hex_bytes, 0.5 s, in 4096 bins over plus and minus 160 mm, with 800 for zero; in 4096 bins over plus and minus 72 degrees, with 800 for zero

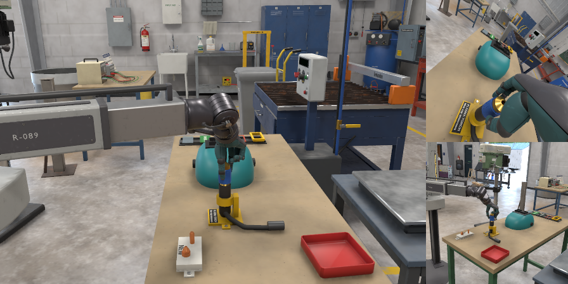R 30 405 1003, -1 100 -1, 25 1 97, 39, tips 15 20 122, 24 74 123, 6 74 123, -8 30 75, -18 31 65. Camera 553, 0 30 95, 100 1 0

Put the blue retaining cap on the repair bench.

8057F48067F8807E2396C8008008008008008008008008007FD80480C7F780982F
